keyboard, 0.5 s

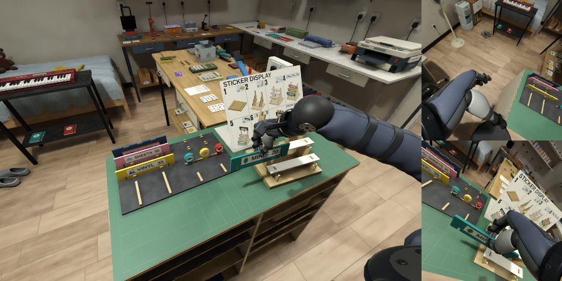R 153 401 411, 0 100 0, -35 0 94, 1, tips 15 38 124, 23 54 125, 6 54 125, -10 42 56, -22 41 51. L -423 211 110, 47 77 43, 88 -36 -31, 96, tips 15 12 123, 21 -106 124, 4 -106 125, -13 -107 122, -28 -104 102. Base. Head -20 41. Camera 572, 0 66 75, 100 0 0

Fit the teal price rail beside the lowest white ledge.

R> d111 f9 w16 e1 x1
